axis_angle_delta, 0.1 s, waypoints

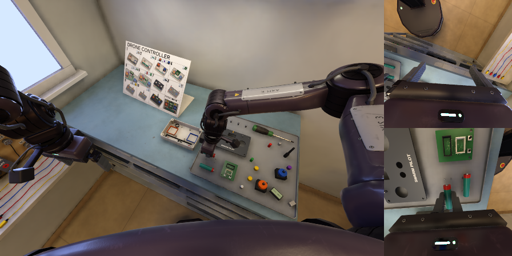R 434 -111 49, -1 1 -100, -87 49 1, 16. L 337 278 232, 0 0 -100, 24 97 0, 110. Base. Head -5 53. Camera 128 -7 648, 60 -5 -80, -9 -100 0

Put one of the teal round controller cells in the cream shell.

right position: 3.4 3.7 1.0; rotation: -0.26 -0.89 -0.37 1.5; gripper: 0.0
left position: 0.0 0.1 0.0
base: 0.0 0.0 0.1
